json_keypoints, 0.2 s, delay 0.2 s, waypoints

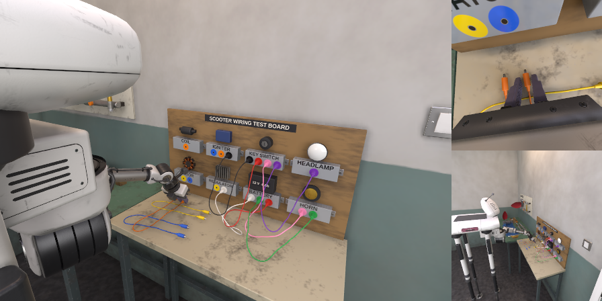R 840 256 17, 58 4 -82, 8 -100 0, 21. Base. Camera 84 -361 563, 84 44 -30, 47 -88 3
{"arm": {"points": [771.3, 250.7, 114.8, 838.8, 275.9, 16.6, 841.9, 235.3, 16.8]}, "base": [0.0, 0.0, 0.000]}

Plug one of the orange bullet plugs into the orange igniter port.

{"arm": {"points": [768.0, 250.3, 118.6, 835.9, 265.5, 20.3, 837.3, 245.6, 20.2]}, "base": [0.2, -0.1, 0.000]}
